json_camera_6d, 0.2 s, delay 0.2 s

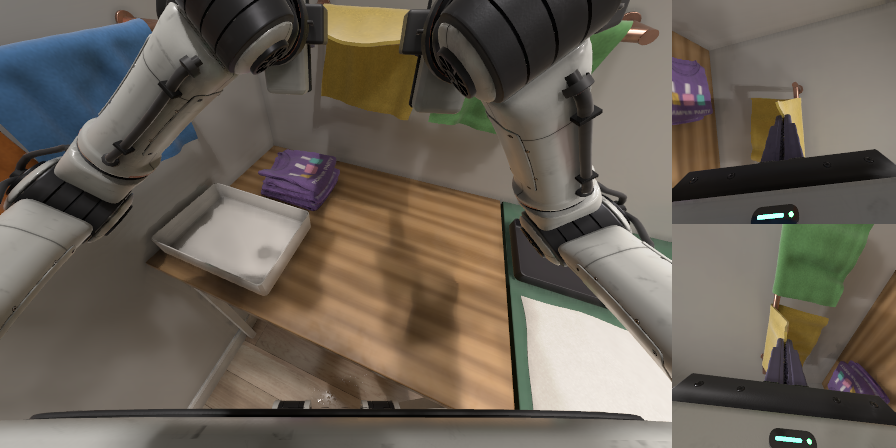R 125 -266 327, 11 -60 79, -2 79 61, 3. L -40 -305 362, 11 -60 79, 3 -79 -61, 3. Base. Head 0 50. Camera 1280, 0 -64 -77
{"right": {"position": [0.125, -0.266, 0.327], "rotation": [0.994, 0.082, -0.073, -0.021, 0.793, 0.608], "gripper": 0.003}, "left": {"position": [-0.040, -0.305, 0.362], "rotation": [-0.993, -0.089, 0.072, 0.027, -0.795, -0.606], "gripper": 0.003}, "base": [0.000, 0.000, 0.000], "head": [0.001, 0.872]}

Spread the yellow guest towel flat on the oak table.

{"right": {"position": [0.114, -0.264, 0.307], "rotation": [0.997, 0.048, -0.058, -0.006, 0.818, 0.575], "gripper": 0.001}, "left": {"position": [-0.043, -0.301, 0.345], "rotation": [-0.995, -0.079, 0.068, 0.028, -0.830, -0.557], "gripper": 0.002}, "base": [0.000, 0.000, 0.000], "head": [0.001, 0.871]}
